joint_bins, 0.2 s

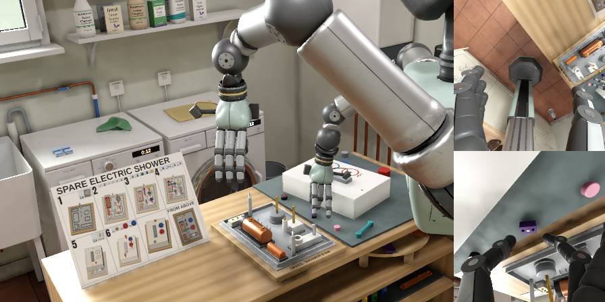R joints 80 95 -116 103 -43 -3 -11, 357 -547 59, 19 9 -98, -28 96 3, 40, tips 0 -30 145, 23 102 129, 0 28 147, -23 103 129. L joints 138 3 -117 94 -63 46 -89, 484 -28 438, 0 0 -100, 0 -100 0, 126, tips 0 76 145, 23 -74 147, 0 -74 147, -23 -74 147. Torso joints 908. Base. Camera 232 1002 903, 24 -89 -38, -97 -23 -6

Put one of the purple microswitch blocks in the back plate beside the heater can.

124 121 125 122 135 129 127 82 128 128 128 128 128 128 128 128 128 128 128 128 128 128 128 128 128 128 128 255 128 128 128 128 128 128 128 128 128 128 128 128 128 128 128 128
